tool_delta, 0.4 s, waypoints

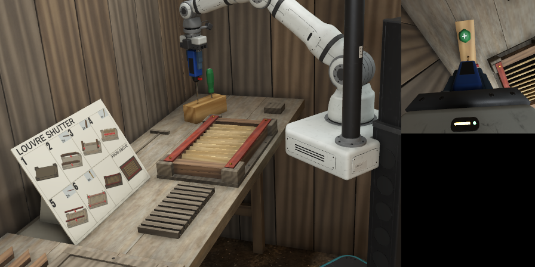R -61 538 2144, 0 100 0, 71 0 -70, 42. Base. Camera 769, -3 36 93, 100 7 0

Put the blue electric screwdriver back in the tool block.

R500500540500500498488 B500500500
